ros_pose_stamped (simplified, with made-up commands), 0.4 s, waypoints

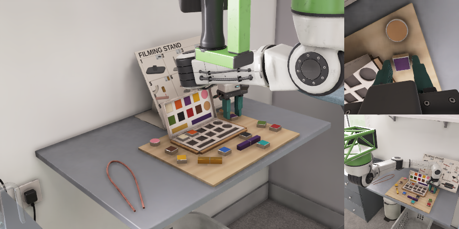R 832 -293 31, 0 0 -100, -20 -98 0, 38. Base. Camera -84 725 609, 72 -58 -39, -65 -76 -5
pose: {position: {x: 0.8323, y: -0.2932, z: 0.0310}, orientation: {x: -0.995, y: 0.100, z: 0.002, w: 0.001}}
gripper: {position: 0.0384}
base: {forward: 0.0000, left: 0.0000, turn_left: 0.000}

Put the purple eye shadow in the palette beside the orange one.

pose: {position: {x: 0.8325, y: -0.2932, z: 0.0265}, orientation: {x: -0.995, y: 0.100, z: 0.002, w: 0.001}}
gripper: {position: 0.0334}
base: {forward: -0.0001, left: 0.0000, turn_left: 0.000}
